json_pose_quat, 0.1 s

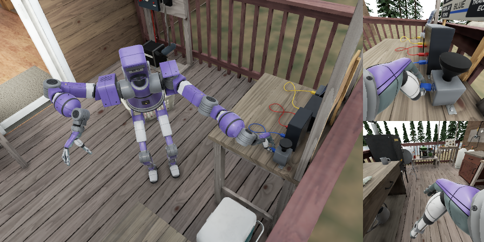R 480 -382 156, 54 20 -82, 34 -94 0, 96, tips 15 -12 123, 21 106 124, 4 106 125, -13 107 122. L 631 614 54, 38 45 -81, 76 -65 -1, 1, tips 7 -37 122, 16 -61 126, 7 -45 62, -10 -43 56. Base. Camera 1440 62 1256, -69 8 -72, 21 97 -10
{"right": {"position": [0.480, -0.382, 0.156], "rotation": [0.051, -0.938, -0.166, -0.298], "gripper": 0.096, "thumb": [0.015, -0.012, 0.123], "index": [0.021, 0.106, 0.124], "middle": [0.004, 0.106, 0.125], "ring": [-0.013, 0.107, 0.122]}, "left": {"position": [0.631, 0.614, 0.054], "rotation": [0.132, -0.864, -0.397, -0.279], "gripper": 0.001, "thumb": [0.007, -0.037, 0.122], "index": [0.016, -0.061, 0.126], "middle": [0.007, -0.045, 0.062], "ring": [-0.010, -0.043, 0.056]}, "base": [0.000, 0.000, 0.000]}

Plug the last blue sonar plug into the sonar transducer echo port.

{"right": {"position": [0.481, -0.381, 0.155], "rotation": [0.051, -0.939, -0.166, -0.297]}, "left": {"position": [0.631, 0.615, 0.054], "rotation": [0.131, -0.863, -0.398, -0.281], "gripper": 0.000, "thumb": [0.019, -0.070, 0.104], "index": [0.024, -0.021, 0.103]}}
